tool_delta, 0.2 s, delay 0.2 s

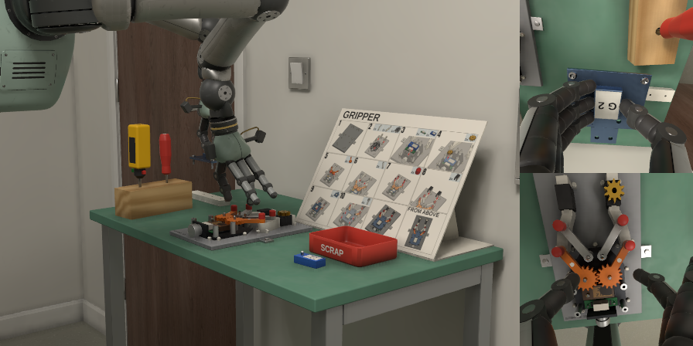R -49 325 1627, 18 98 6, 60 -6 -80, 66, tips 0 -42 145, 23 100 132, 0 41 147, -23 100 132. L -120 261 1901, -1 100 0, -61 0 80, 29, tips 0 25 145, 23 -21 147, 0 -22 146, -23 -22 147. Base. Camera 414, 0 17 99, 100 0 0

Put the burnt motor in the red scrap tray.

R443487499507511501501t500499500i500504497m500500500r500504497 L500500500500500500485t500483494i500509497m500508498r500508498 B500500500
